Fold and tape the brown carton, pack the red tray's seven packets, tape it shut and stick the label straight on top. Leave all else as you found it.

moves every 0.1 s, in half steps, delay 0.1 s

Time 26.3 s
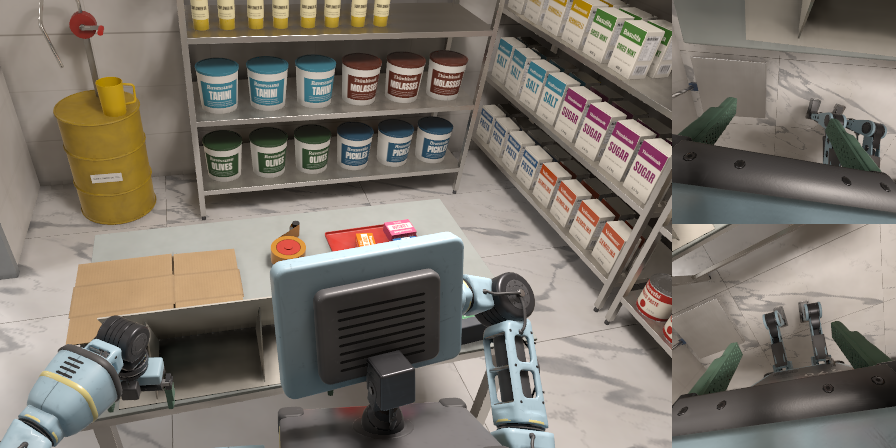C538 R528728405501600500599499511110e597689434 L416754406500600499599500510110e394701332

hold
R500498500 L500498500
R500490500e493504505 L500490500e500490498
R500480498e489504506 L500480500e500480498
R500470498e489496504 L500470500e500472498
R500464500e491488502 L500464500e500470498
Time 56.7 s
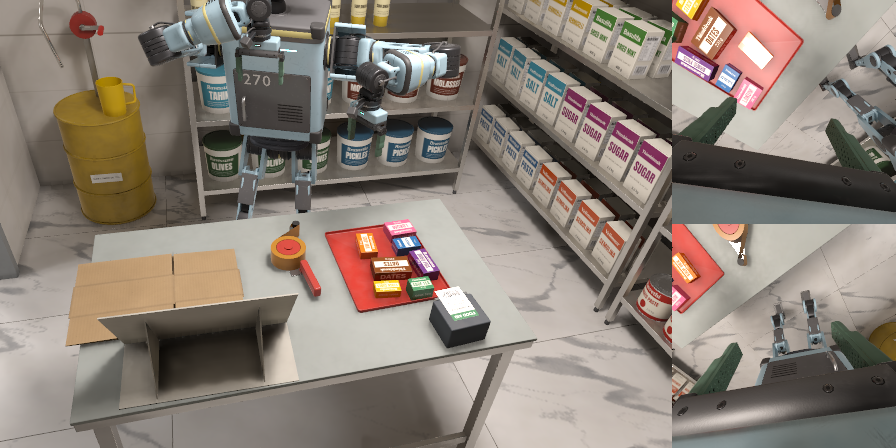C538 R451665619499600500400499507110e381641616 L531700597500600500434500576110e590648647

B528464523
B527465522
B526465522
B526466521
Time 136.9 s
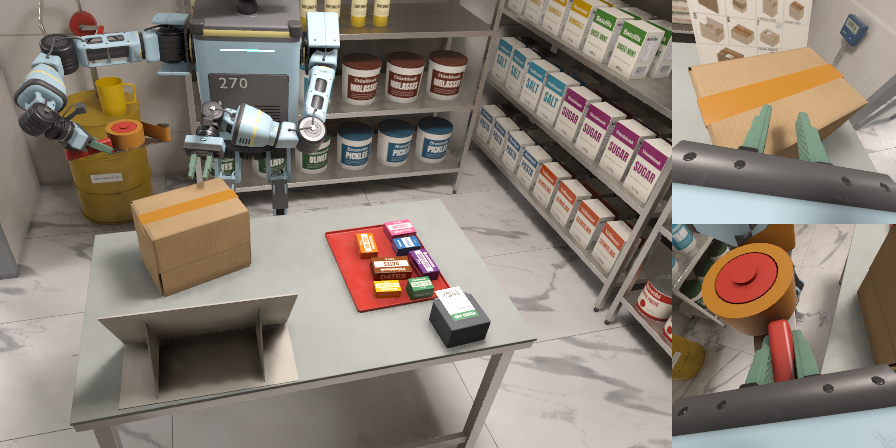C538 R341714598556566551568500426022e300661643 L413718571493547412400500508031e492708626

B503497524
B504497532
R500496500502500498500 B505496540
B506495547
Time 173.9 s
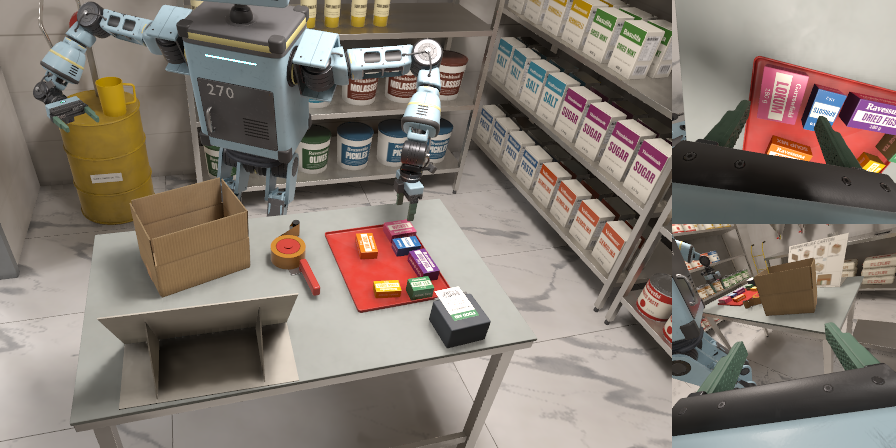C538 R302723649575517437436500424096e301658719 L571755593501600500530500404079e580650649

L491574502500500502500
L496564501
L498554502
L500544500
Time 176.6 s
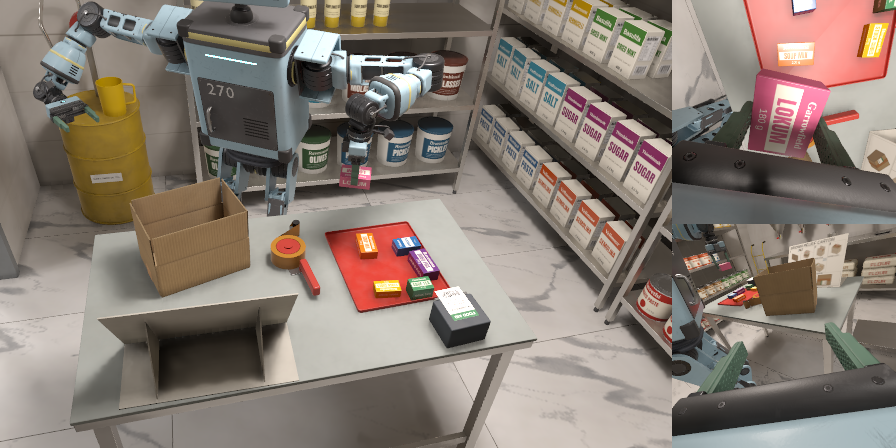C538 R302723649575517437436500424096e301658719 L522713578500600500484500401069e579656631

L388480459500522500500
L382492457500522500500
L379498459500524500500
L378500459500524500500e414540374
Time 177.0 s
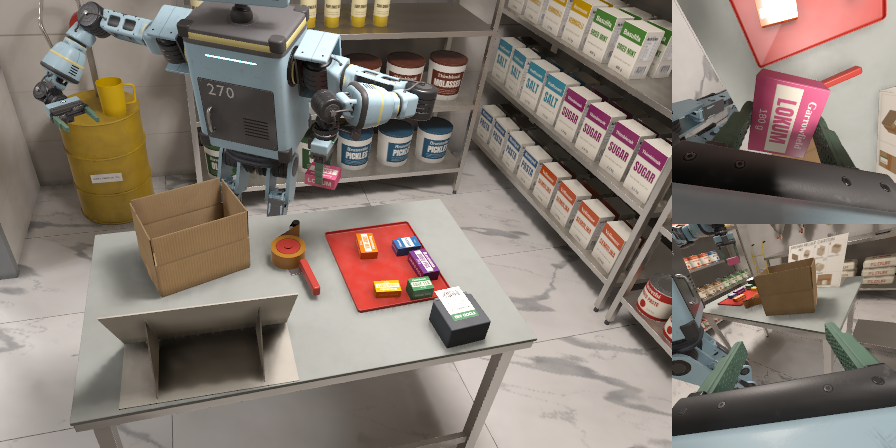C538 R302723649575517437436500424096e301658719 L497710569500600500467500406069e567667601

L379500459500524500500e403528386
L379498459500524500500
L379498459498524502500
L379498459498524502500
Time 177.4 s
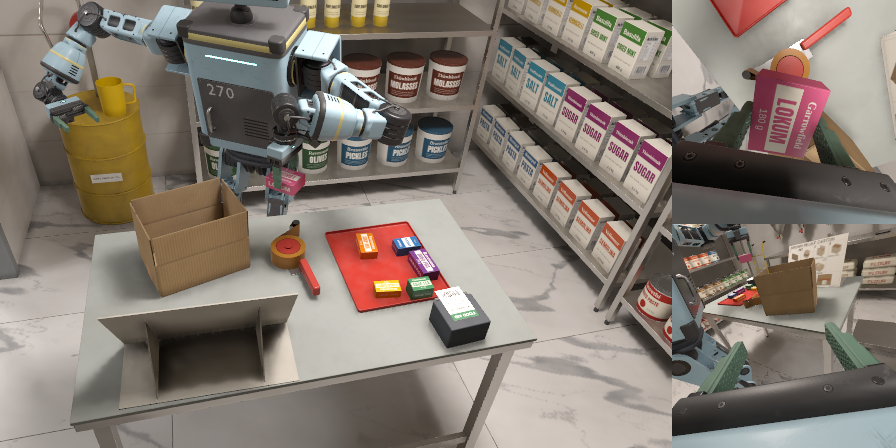C538 R302723649575517437436500424096e301658719 L471710560500600500450500413069e544672578

L381500459500524500500e391488439
L380502457500524500500e390478449
L382502457498524502500e388488459
L381508459500524502500e386498468
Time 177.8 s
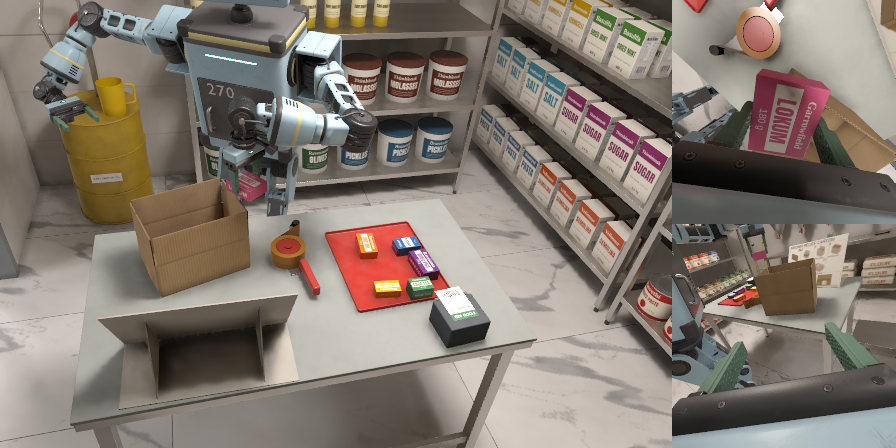C538 R302723649575517437436500424096e301658719 L445711551501600500435501424069e519670567

L382512457500524502500e382498478
L382514456498524502500e380496488
L384520458498524502500e378496498
L384522458498522502500e377496507
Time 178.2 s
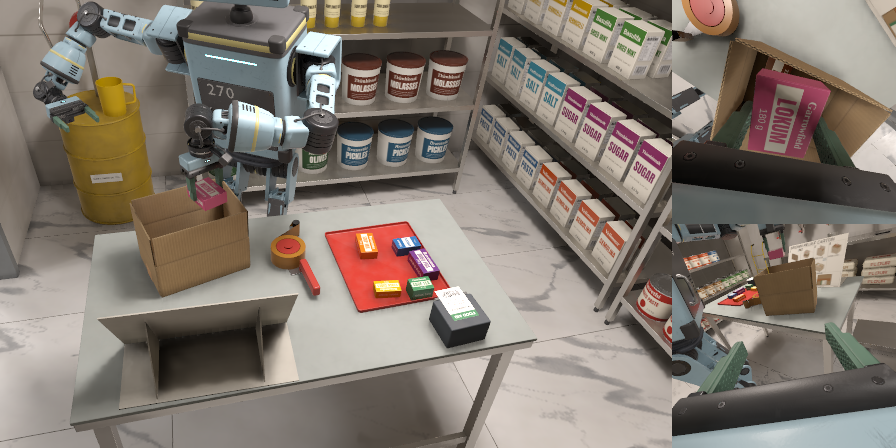C538 R302723649575517437436500424096e301658719 L419714543500600501423501437069e492670564

L395528462498520502500e383498519
L411542467498518502500e394506525
L441568477498514502500e427522523
L472596487e460548519
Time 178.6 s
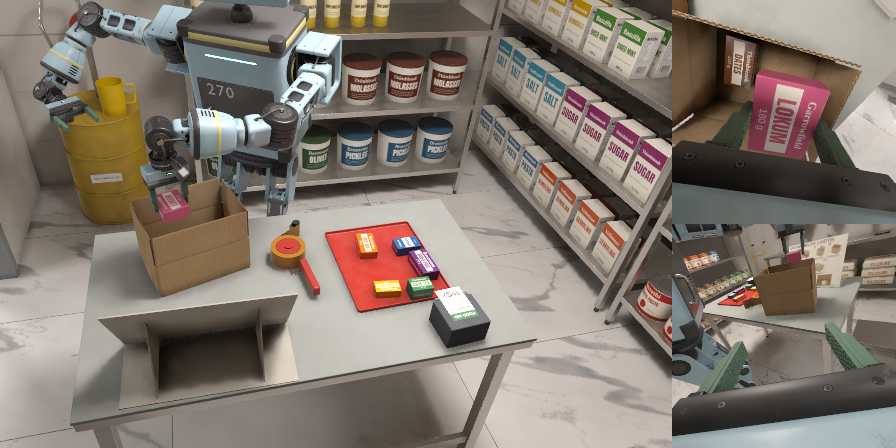C538 R302723649575517437436500424096e301658719 L400724536501600500415500447069e469671569

L494612491e481560515
L501616494e487560516
L503620496e486558520
L502620498e479554525
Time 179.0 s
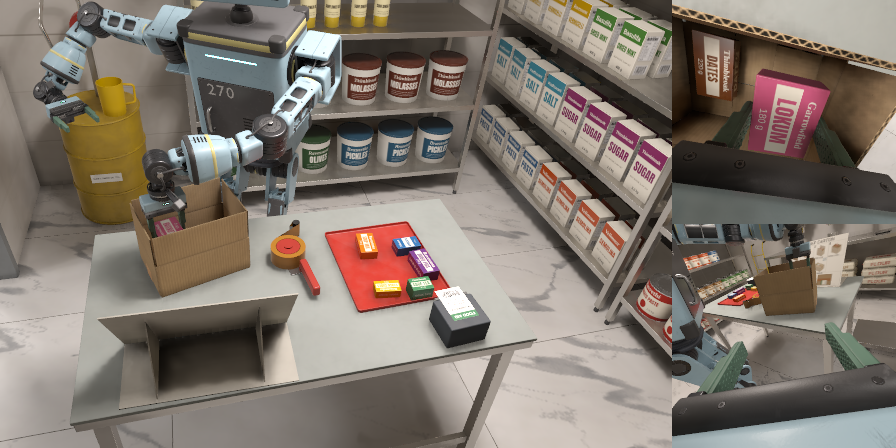C538 R302723649575517437436500424096e301658719 L398748536500600500415500448069e465684573

L504614499e472550529
L504604499e463542534
L504582499e461530533
L502556498e466520528
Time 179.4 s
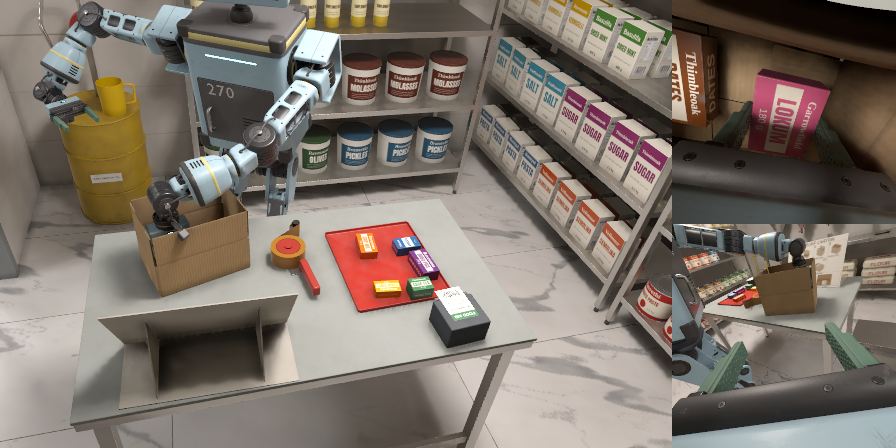C538 R302723649575517437436500424096e301658719 L398770536500600500415500448069e457693580

L503528496e481510515
L502510498500500500513e493504505
Le500500498
hold
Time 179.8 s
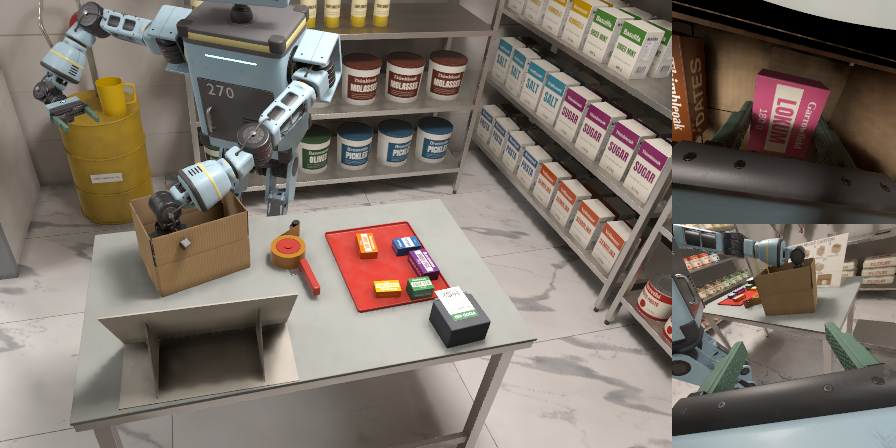C538 R302723649575517437436500424096e301658719 L398774535500600500415500448082e454694582

hold
hold
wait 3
L500460500
L500418500
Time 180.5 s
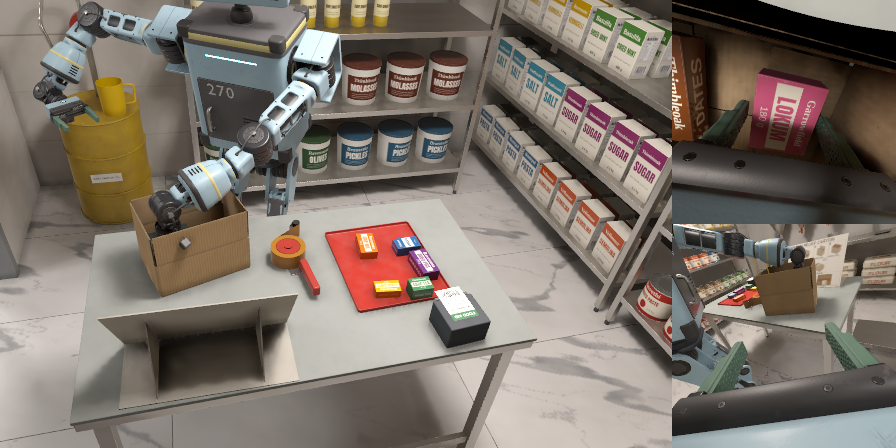C538 R302723649575517437436500424096e301659719 L398771536500600500415500448082e457693580

L500392498
L500382502
L498372502e528440469
L498370502e519434473
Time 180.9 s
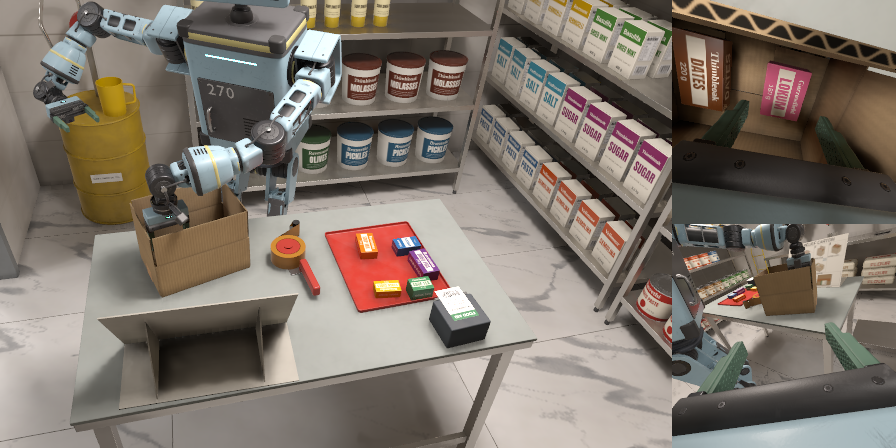C538 R302723649575517437436500424096e301659719 L398746535500600499415499448082e466683572

L508378501
L522392502
L548418503502502500500
L582454507502504500500
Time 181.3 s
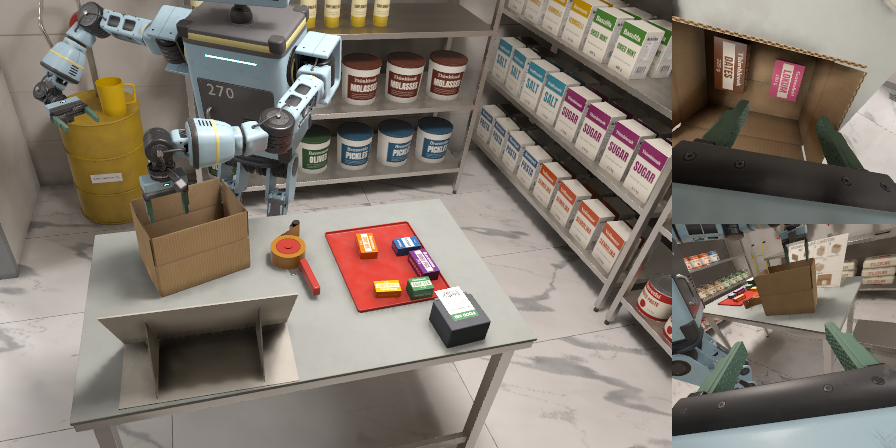C538 R302723649575517437436500424096e301659719 L404723536500600499414499448082e474673567

L610484508500504500500e618502479
L624498511500504498500e629506487
L628500512502504498500e628508500
L630506512502504498500e628510510
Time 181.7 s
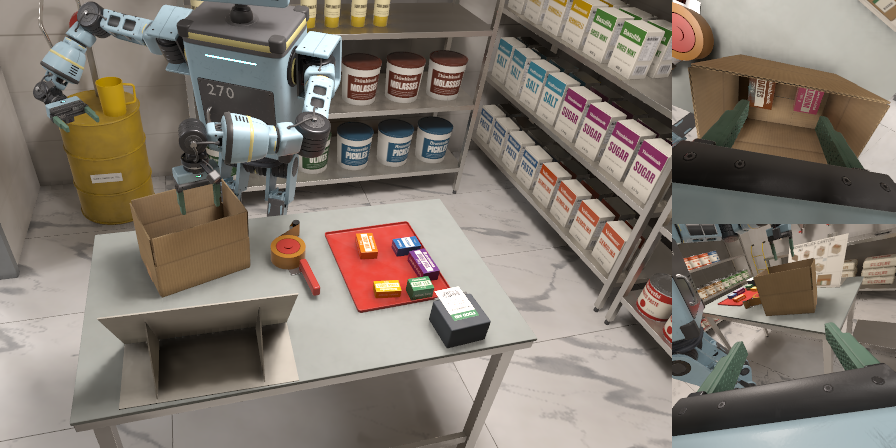C538 R302723649575517437436500424096e301659719 L429720538500600499413500451082e501674564

L628500510502504500500e625502519
L630504512502504500500
L630502512502506500500
L630502512
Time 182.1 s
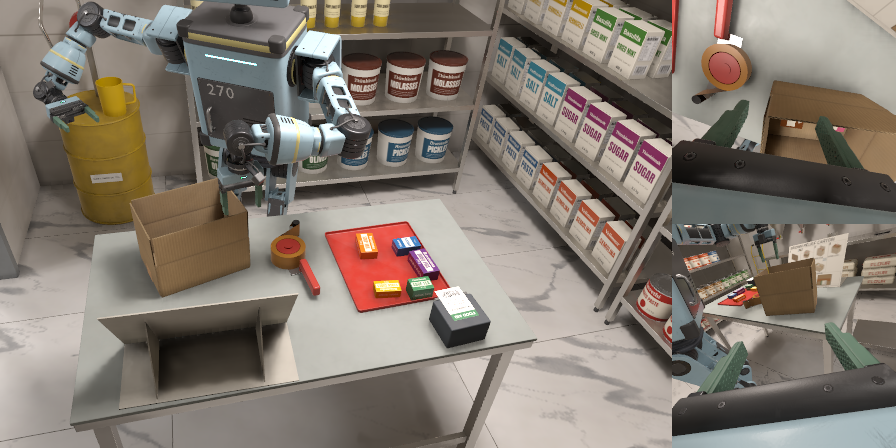C538 R302723649575517437436500424096e301659719 L457720540499600499411499454082e528675570

L628502512500504498500
L628502512500504498500
L628502512502504500500e595480567
L628500510502504500500
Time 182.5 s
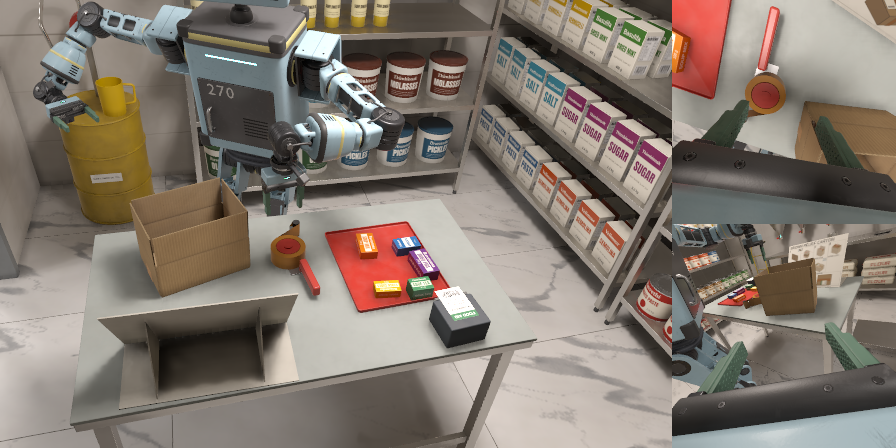C538 R302723649575517436436500424096e301659719 L485721543499600500410499457082e550672583

L628500510500504500497
L628500512500504498500
L628502512500504498500
L628502512500504500500
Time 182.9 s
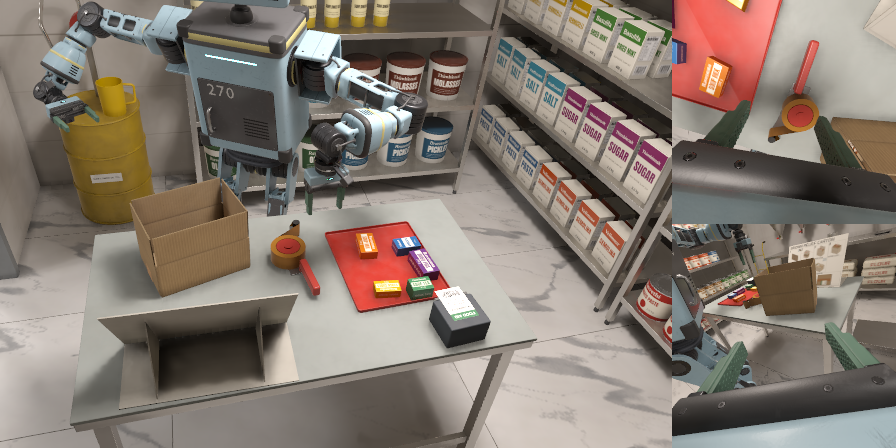C538 R302723649575517436436500424096e301659719 L513721545500600500408500460079e566668601

L626506511500504500500
L622516511500504500500
L618532510500504500500
L614546511500504498500
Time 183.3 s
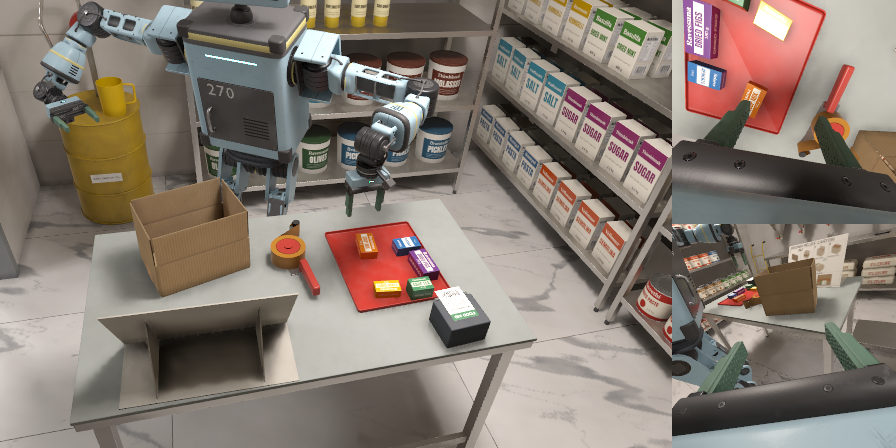C538 R302723649575517436436500424096e301659719 L540725547499600500407499463079e575663616

L608558510500504498500
L606568510500504500500
L604572509498504500500
L604574509498506498500
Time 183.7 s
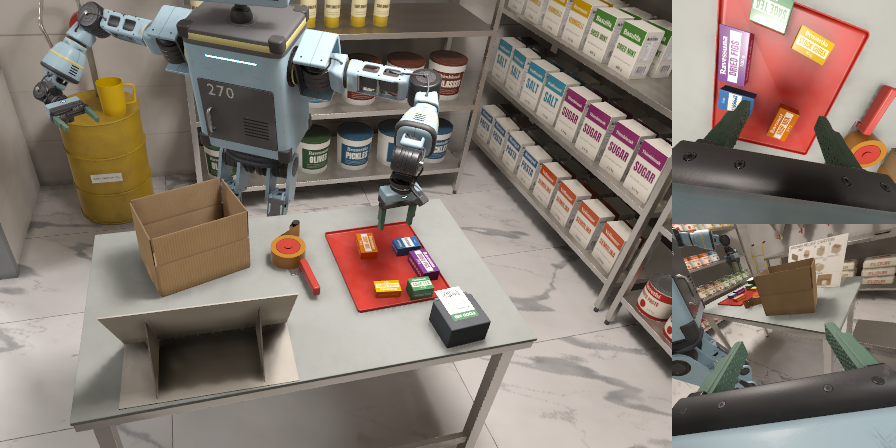C538 R302723649575517437436500424096e301659719 L563739549499600500406499466079e577661621

L602574509
L600574507500504500500
L582560505500504500500
L542532504
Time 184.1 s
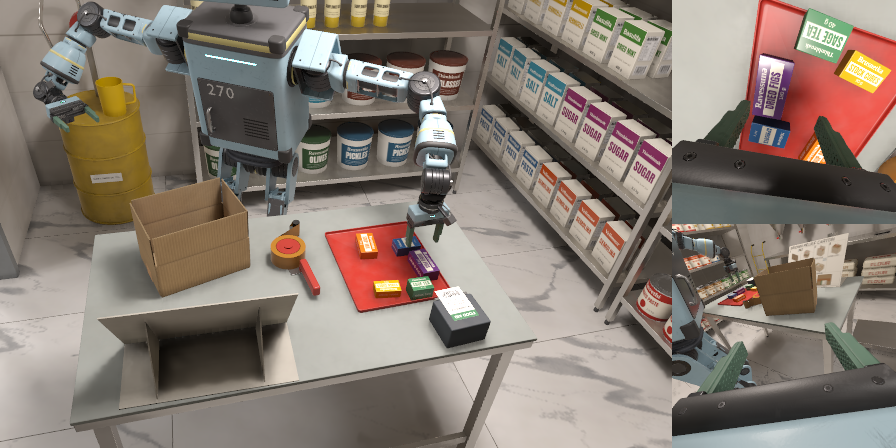C538 R302723649575517437436500424096e301659719 L584754551499600500405499469079e576664619

L510508502
hold
hold
hold
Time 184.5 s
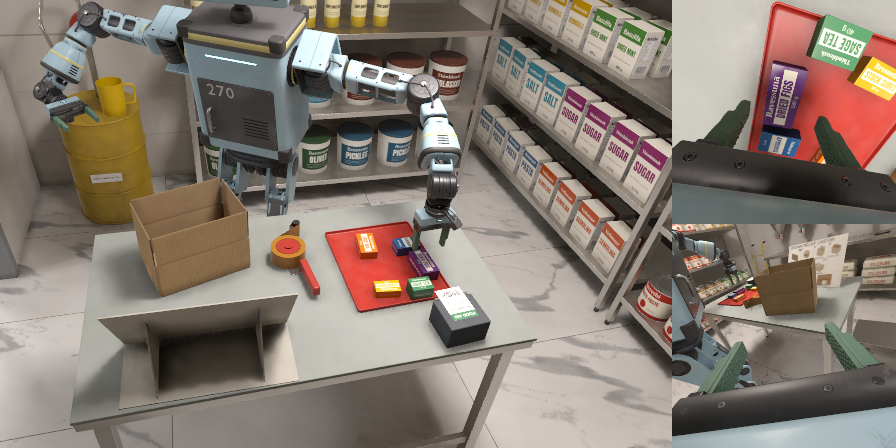C538 R302723649575517437436500424096e301659719 L585755551500600500405500469079e576664618

L500536502
L499568506500498500500
L497574506
L498560502
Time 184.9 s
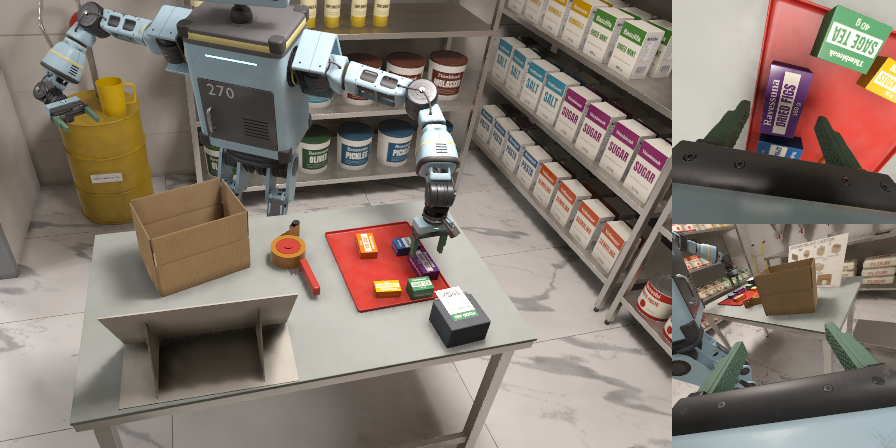C538 R302723649575517437436500424096e301659719 L585766552499600500405500468079e574668615

L500552500498500498500
L500544500
L500526500
L500508500500500500463
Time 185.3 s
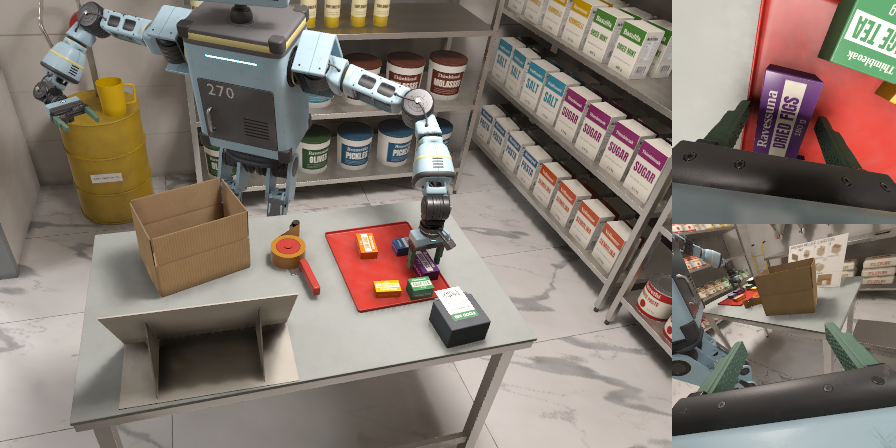C538 R302723649575517437436500424096e301659719 L584775552500600500405500468079e572673612

hold
hold
hold
hold
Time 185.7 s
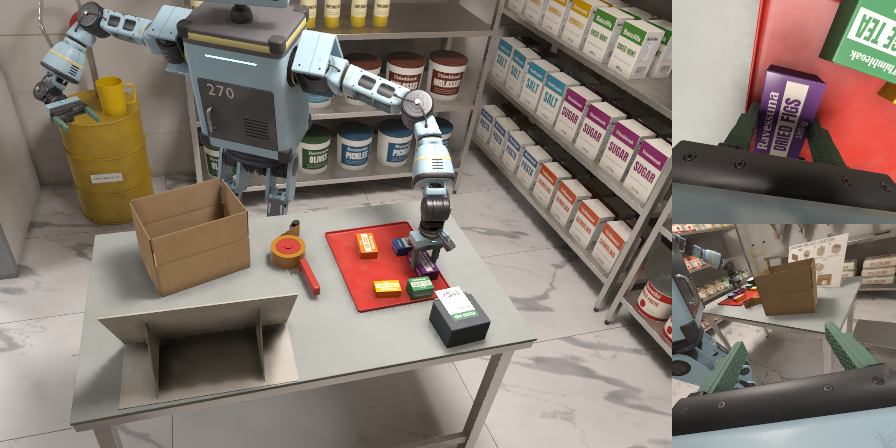C538 R302723649575517437436500424096e301659719 L585775552500600500405500468054e572673612

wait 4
L500500500
hold
hold
L494452499
L484406501
L457392502500496500500
L426406502
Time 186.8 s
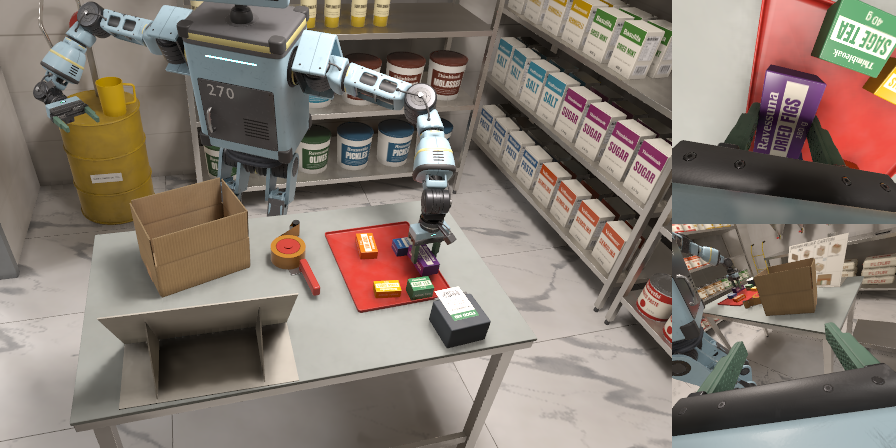C538 R302723649575517437436500424096e301658719 L582763552501600500405500468054e575665618

L407414499502496502500
L396418499502494502500
L390422500500494502500
L388424501500494500500
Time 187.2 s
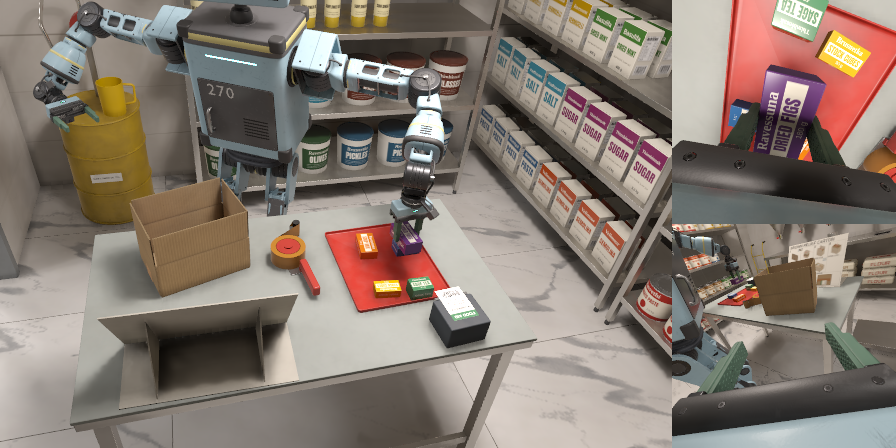C538 R302723649575517437436500424096e301659719 L562744552500600500406500465054e577660622

L384432501
L378444498502496502500
L374458499502494502500
L372466500
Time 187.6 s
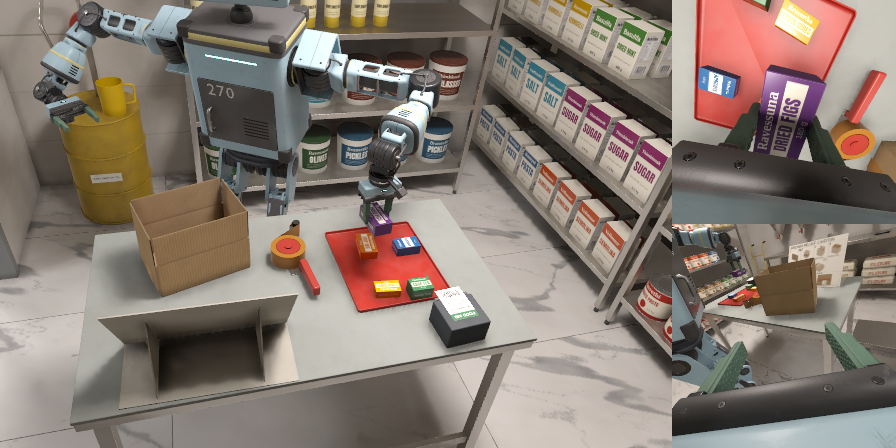C538 R302723649575517437436500424096e301659719 L536731552500600500408500461054e575663616

L370472500500496500500
L368474500500494500500e457534423
L366474499500494502500e445528414
L368472500500496500500e435530413
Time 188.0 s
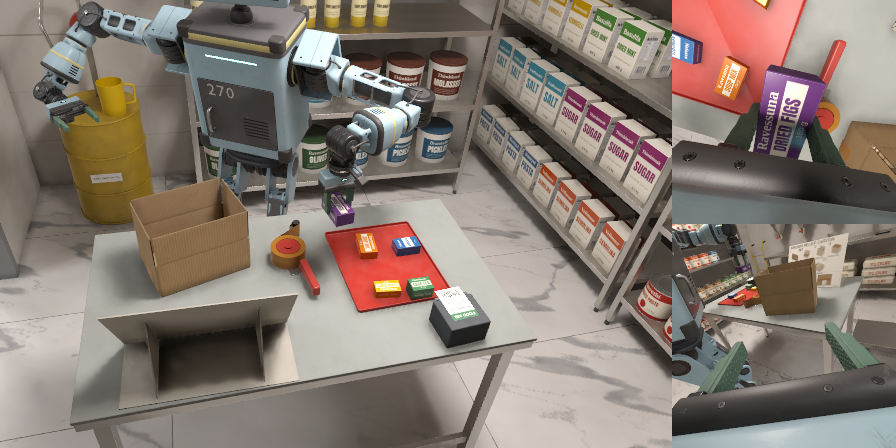C538 R302723649575517437436500424096e301658719 L508724552500600500410500457054e566670600

L367476502502496500500e423532412
L368474500500494502500e412526414
L368478500500494500500e403520419
L367482502500496500500e394516423
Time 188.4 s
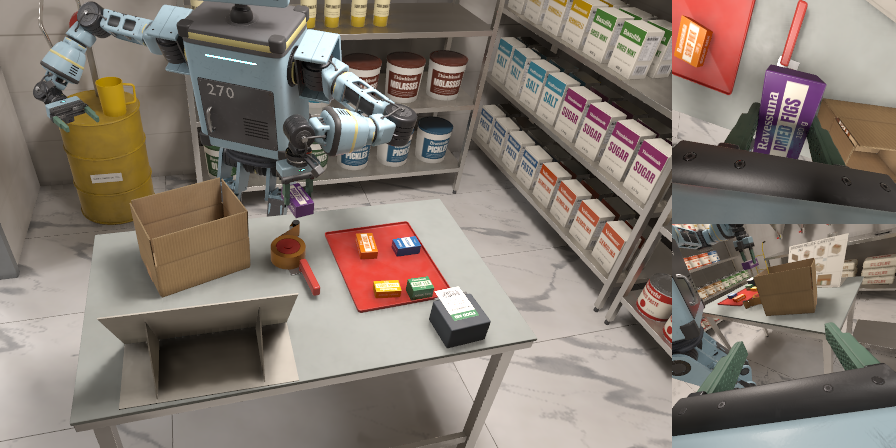C538 R302723649575517437436500424096e301659719 L480719553500600500411500454054e547676581

L367484502500496502500e388512434
L367492502500496500500e387498442
L368494500500496500500e383482450
L370500500500496502500e383488462
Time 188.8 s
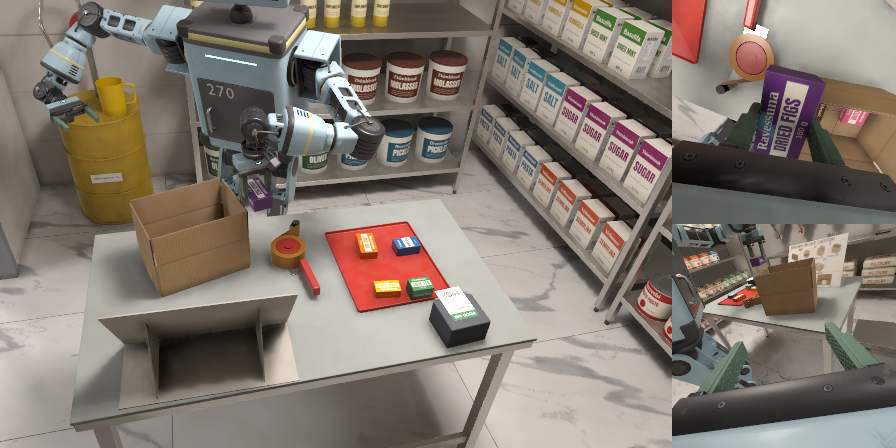C538 R302723649575517437436500424096e301658719 L451717553501600500413500451054e521676568

L388518501500496502500e398504479
L413540500498496502500
L449574499
L482606499
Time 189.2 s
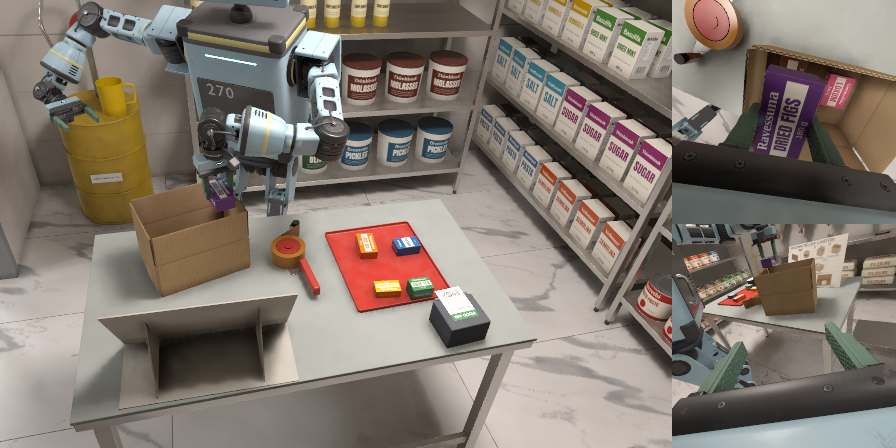C538 R302723649575517437436500424096e301658719 L428722553500600499414500448054e503679565

L498620498500500500500
L504624499
L504622501
L504614501
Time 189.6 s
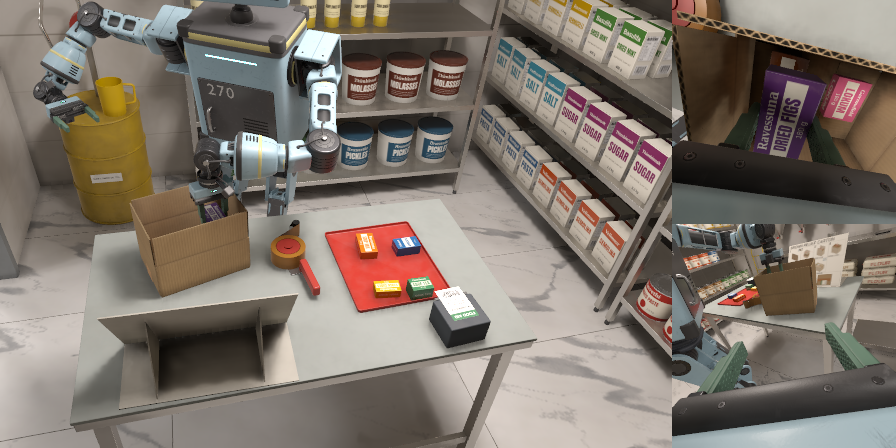C538 R302723649575517437436500424096e301658719 L427748553500600500415500448054e502692569

L504588499
L504558499
L502530500
L502512502500500500514
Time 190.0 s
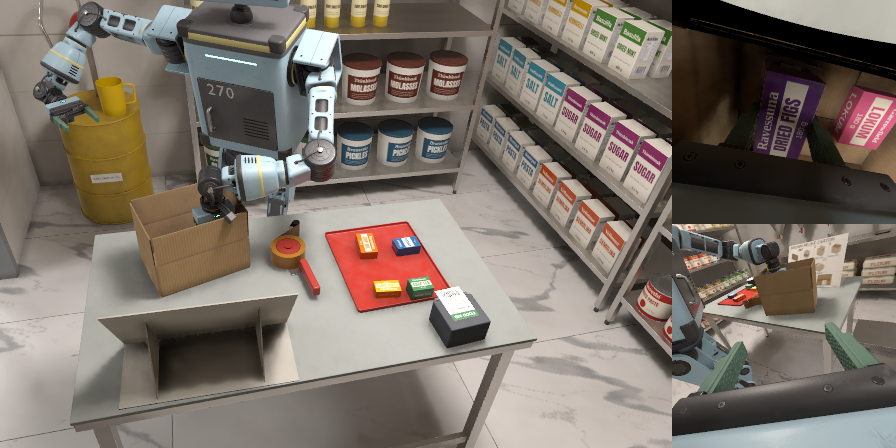C538 R302723649575517437436500424096e301658719 L427765553500600500415500448054e501699572

hold
hold
hold
hold
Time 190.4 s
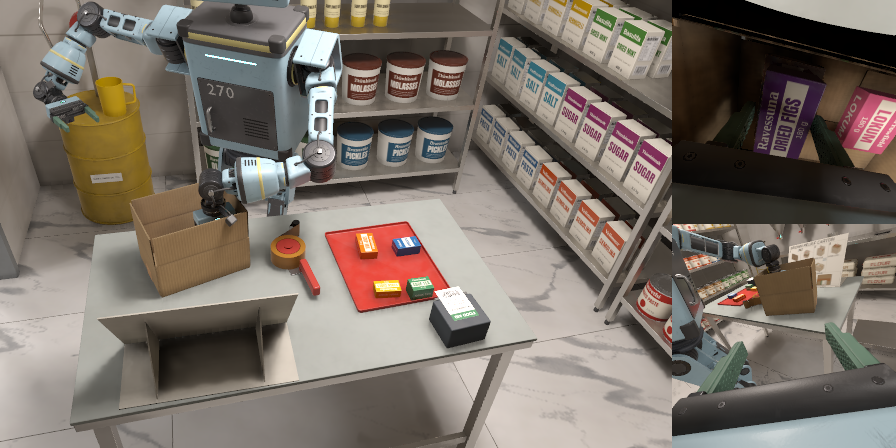C538 R302723649575517437436500424096e301659719 L427765553500600500415500448068e501699572

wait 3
L500446500
L500392500
L498366500e509440475
L500372502e504438476
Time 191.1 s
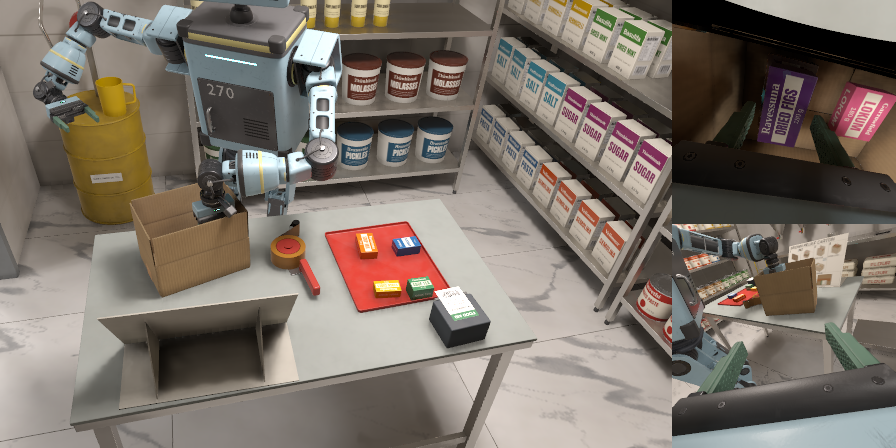C538 R302723649575517437436500424096e301659719 L427751553500600499415499448068e503691569

L504374499e506442481
L515384497e511446486
L544418492502502500500
L576452486502504500503
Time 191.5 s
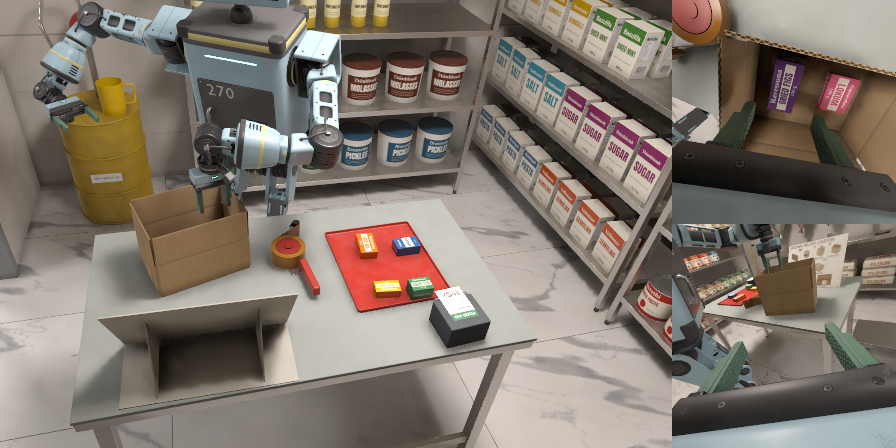C538 R302723649575517437436500424096e301659719 L430725553500600499414499448068e507680566

L606482479502506500500
L621500476500506500500
L626508477500506500500
L626506477500506498500e602486543
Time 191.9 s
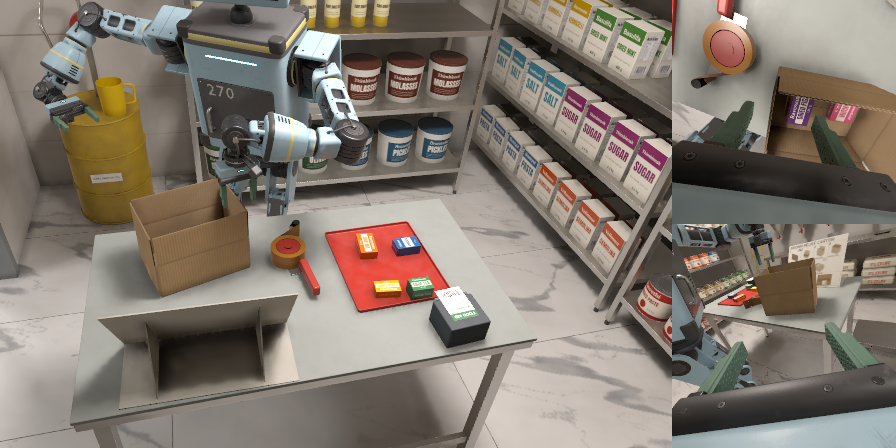C538 R302723649575517437436500424096e301659719 L453722548499600499412499452071e529679571

L627506475500506498500e597480549
L625506475500506500503
L624508477502506500500
L627506475500506500500
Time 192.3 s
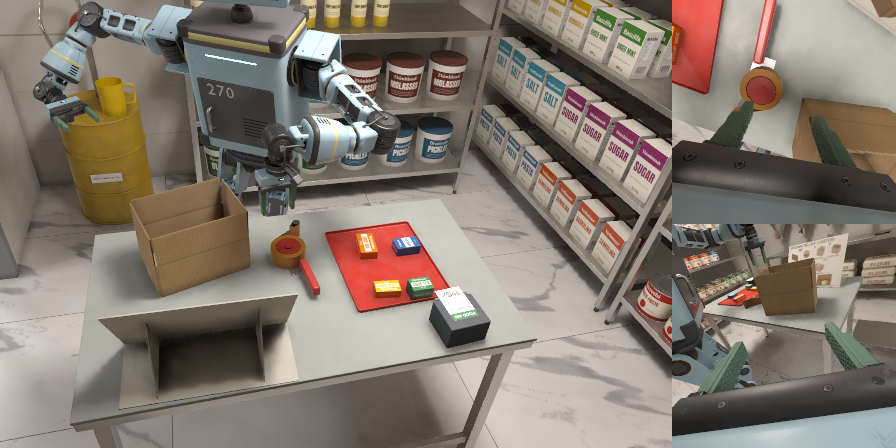C538 R302723649575517437436500424096e301659719 L480723543499600500410499456074e549675583

L627506475500506500500
L627506475500506500503
L627506475500506498500
L626506477500506498500
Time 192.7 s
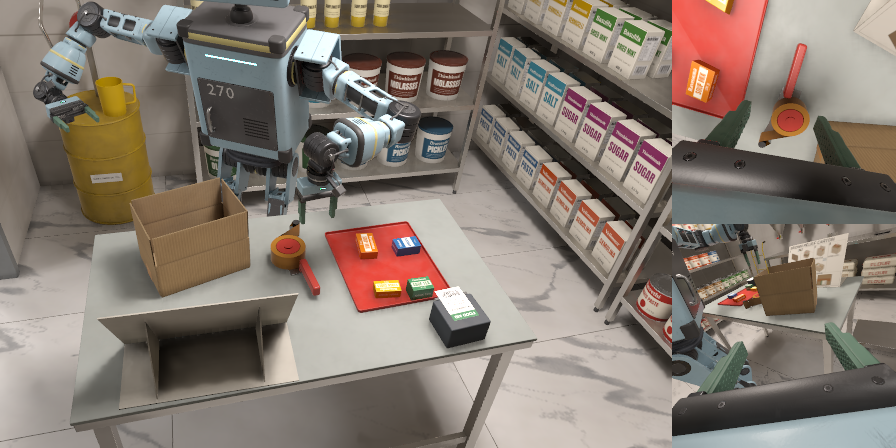C538 R302723649575517436436500424096e301659719 L508725537499600500408499461077e562672595

L624506477500504500500
L627506475498504500500
L624506477498506500500
L626504477500506500504
